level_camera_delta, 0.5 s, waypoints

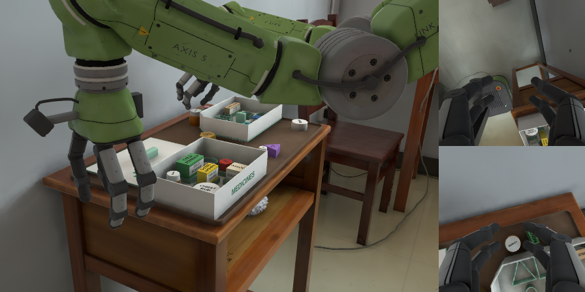R -68 327 1165, -37 87 34, 68 1 73, 39, tips 18 -28 146, 18 28 147, -18 27 146, -18 -28 146. L -133 276 495, 0 100 0, -65 0 76, 64, tips 18 40 147, 18 -40 147, -18 -40 146, -18 40 146. Base. Camera 405, 1 37 93, 100 -2 0

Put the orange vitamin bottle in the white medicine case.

R500521500500499499499t500500500i500500500m500500500r500500500 L500500500t500500500m500500500r500500500
